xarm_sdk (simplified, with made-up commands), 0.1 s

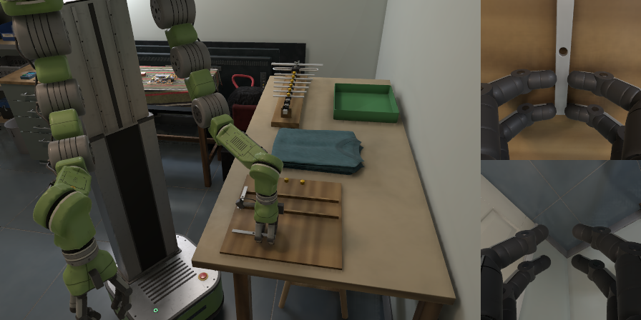R 603 -383 163, 19 -1 -98, 4 100 0, 23, tips 18 -19 147, 18 20 147, -18 19 146, -18 -19 146. L 567 117 6, 0 0 -100, -57 82 0, 9, tips 18 13 130, 18 -12 131, -18 -12 131, -18 12 131. Base. Camera 1148 -477 827, -64 55 -54, 67 74 -4
right.set_servo_cartesian([602.5, -382.6, 163.3, 179.9, 11.2, 177.8])
right.set_gripper_position(154)
right.move_thumb(18.3, -19.3, 146.6)
right.move_index(18.4, 19.5, 146.6)
right.move_middle(-18.4, 19.1, 146.4)
right.move_ring(-18.4, -19.5, 146.4)
left.set_servo_cartesian([567.3, 116.6, 6.4, 179.9, 0.2, -145.2])
left.set_gripper_position(60)
left.move_thumb(18.4, 13.0, 130.4)
left.move_index(18.4, -11.8, 130.7)
left.move_middle(-18.4, -11.9, 130.7)
left.move_ring(-18.4, 12.0, 131.3)
base.move(0.0, 0.0, 0.0)

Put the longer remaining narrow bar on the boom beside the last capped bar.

right.set_servo_cartesian([602.7, -382.6, 163.3, 180.0, 11.2, 177.8])
right.set_gripper_position(152)
right.move_thumb(18.3, -19.6, 146.6)
right.move_index(18.4, 19.6, 146.8)
right.move_middle(-18.4, 18.7, 146.6)
right.move_ring(-18.4, -19.3, 146.5)
left.set_servo_cartesian([567.4, 116.6, 6.1, 180.0, 0.1, -145.2])
left.set_gripper_position(0)
left.move_thumb(18.4, 9.1, 128.4)
left.move_index(18.4, -4.2, 126.1)
left.move_middle(-18.4, -4.1, 126.0)
left.move_ring(-18.4, 3.4, 125.7)
base.move(-0.1, 0.1, 0.0)
